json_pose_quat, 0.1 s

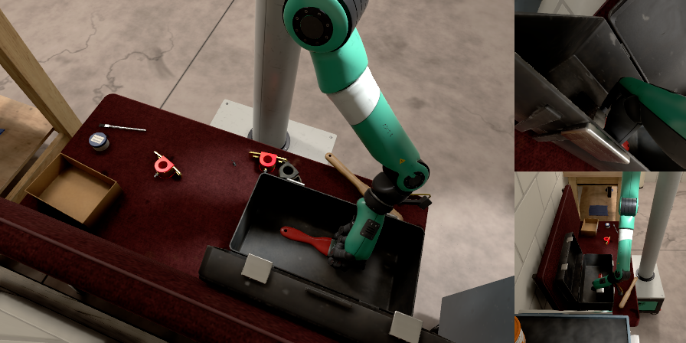R 242 306 25, 0 -33 -94, 100 0 0, 27, tips 21 27 153, 22 92 154, 8 56 78. Camera 543 188 844, -46 -15 -88, -36 93 2
{"arm": {"position": [0.242, 0.306, 0.025], "rotation": [0.118, 0.696, 0.698, -0.119], "gripper": 0.027, "thumb": [0.021, 0.027, 0.153], "index": [0.022, 0.092, 0.154], "middle": [0.008, 0.056, 0.078]}}

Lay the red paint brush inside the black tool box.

{"arm": {"position": [0.241, 0.305, 0.024], "rotation": [0.116, 0.695, 0.699, -0.120], "gripper": 0.012, "thumb": [0.021, 0.032, 0.152], "index": [0.023, 0.087, 0.153]}}
